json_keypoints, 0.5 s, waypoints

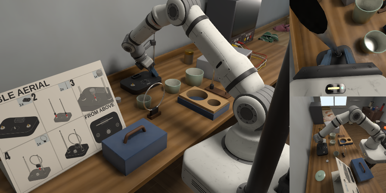R 695 -74 53, -3 -57 -82, -100 6 -1, 41. Camera -292 651 652, 71 -48 -52, -56 -83 0
{"arm": {"points": [698.1, -5.5, 151.7, 725.1, -76.2, 53.8, 664.7, -72.4, 53.0]}}

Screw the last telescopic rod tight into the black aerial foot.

{"arm": {"points": [697.9, 8.2, 177.2, 725.5, -62.5, 79.5, 665.1, -58.8, 78.5]}}
